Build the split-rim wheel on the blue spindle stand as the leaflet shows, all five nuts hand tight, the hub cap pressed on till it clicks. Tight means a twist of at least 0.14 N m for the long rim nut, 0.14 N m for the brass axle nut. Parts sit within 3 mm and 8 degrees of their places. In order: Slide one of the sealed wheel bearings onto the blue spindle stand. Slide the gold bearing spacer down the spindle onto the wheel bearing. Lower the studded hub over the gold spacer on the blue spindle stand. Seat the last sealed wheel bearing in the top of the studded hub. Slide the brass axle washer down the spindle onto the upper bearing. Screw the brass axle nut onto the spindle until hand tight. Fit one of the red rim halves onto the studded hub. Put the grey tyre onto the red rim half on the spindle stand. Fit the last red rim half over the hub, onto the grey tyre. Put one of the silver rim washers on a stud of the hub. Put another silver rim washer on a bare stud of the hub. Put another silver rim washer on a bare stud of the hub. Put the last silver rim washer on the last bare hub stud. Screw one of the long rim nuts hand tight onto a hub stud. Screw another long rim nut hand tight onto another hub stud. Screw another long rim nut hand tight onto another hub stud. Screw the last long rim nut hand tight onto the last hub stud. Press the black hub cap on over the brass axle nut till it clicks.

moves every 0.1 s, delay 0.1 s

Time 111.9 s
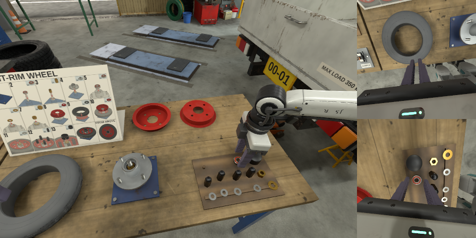C546 R559631321500600499490499401048e621542285 L405595279500600500599500516012e367534214

R500506500
hold
R500500500
R500500500500500500474
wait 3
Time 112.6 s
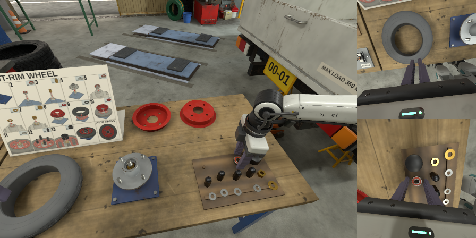C546 R559633321500600500490500401048e621543285 L405595279500600500599500516012e367534214

hold
hold
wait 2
R500491500
R500479500
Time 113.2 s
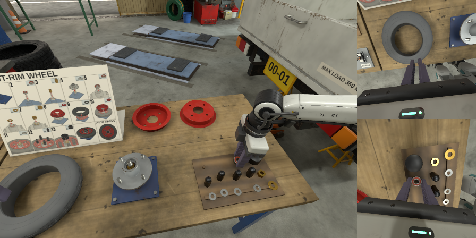C546 R559633321500600500490500401033e621543285 L405595279500600500599500516012e367534214

R498469500e502486499
R491464499
R474466496
R458472493
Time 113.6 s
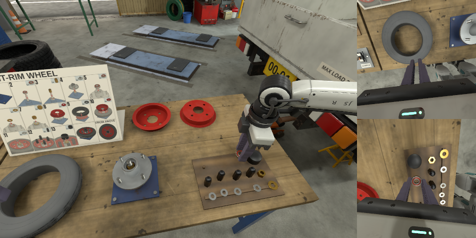C546 R558621321500600500490500401033e622538285 L405595279500600500599500516012e367534214

R448478491
R444482491
R443484491e455490529
R443485491e454488525
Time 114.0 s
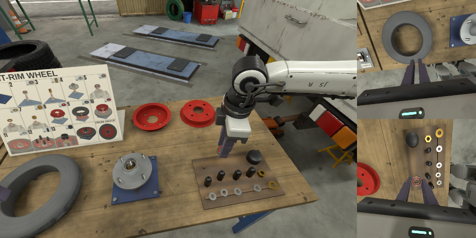C546 R536610318501600500490500401033e608534297 L405595279500600500599500516012e367534214

R443485491
R443485490
R443485490
R443487491
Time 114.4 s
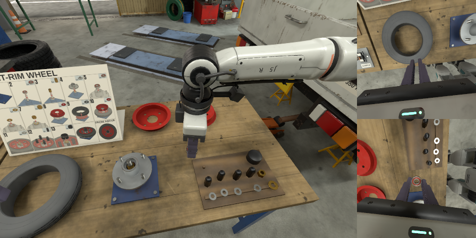C546 R511603313501600499490499401033e585530307 L405595279500600500599500516012e367534214

R443491491
R443494491
R447497491
R454499492501500501500
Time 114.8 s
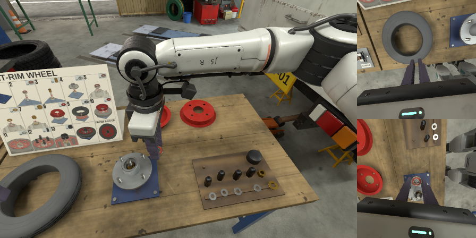C546 R486599310501600499490499401033e560528310 L405595279500600500599500516012e367534214

R463499494
R472499496
R484500498
hold
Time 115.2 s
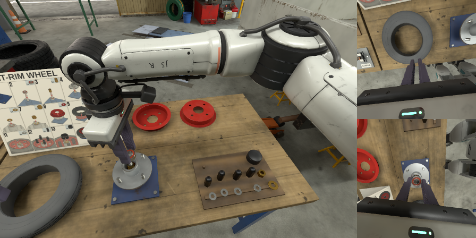C546 R469598307501600500490500401033e543528307 L405595279500600500599500516012e367534214

hold
hold
hold
hold
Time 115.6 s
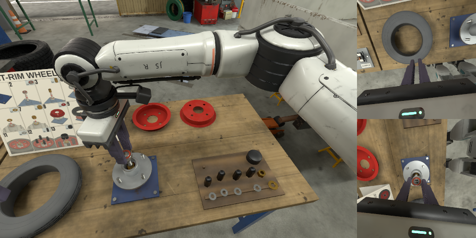C546 R467598307500600500490500401033e542528307 L405595279500600500599500516012e367534214

R500506501
R500512501
R500514501
R500513500
R501513500
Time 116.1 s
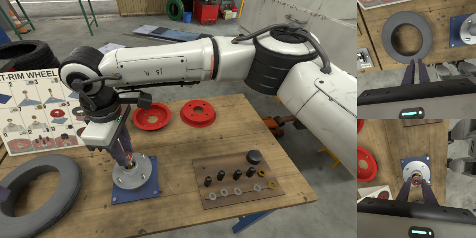C546 R467602307500600500490500401033e542531307 L405595279500600500599500516012e367534214

R500512500
R500510500
R500508500
R500506500
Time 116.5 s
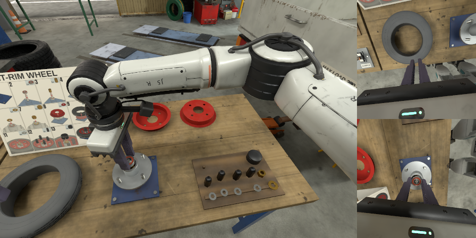C546 R467608307500600500490500401033e542533307 L405595279500600500599500516012e367534214

R500505500
R500504500
hold
R500502500
